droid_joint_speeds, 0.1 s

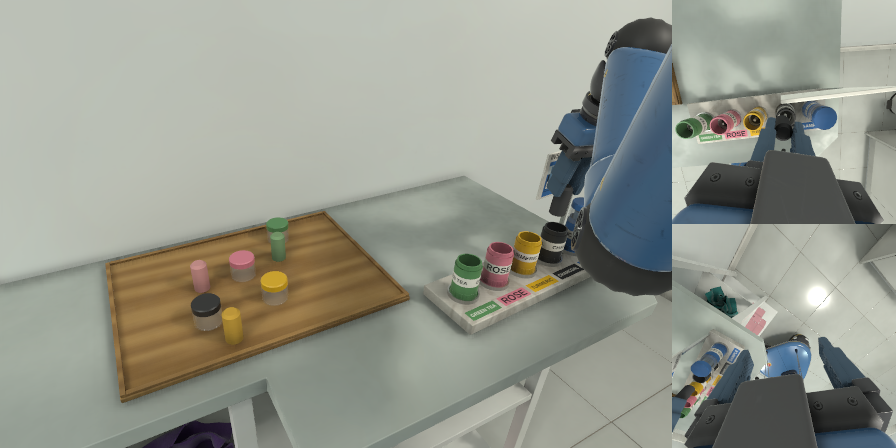R joints 0 38 77 0 -115 10, 637 -214 205, 0 0 -100, -17 -99 0, 94. L joints -20 23 96 -9 -107 34, 574 69 169, 23 8 -97, 30 -95 -1, 25. Torso joints 764. Base. Camera -103 397 475, 86 6 -51, 8 -100 1

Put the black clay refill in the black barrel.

[0.00, 0.00, 0.00, 0.00, 0.00, 0.00, 0.00, -0.02, -0.04, -0.14, 0.00, 0.18, 0.05, 0.76, 0.000, 0.000, 0.000, 0.00]
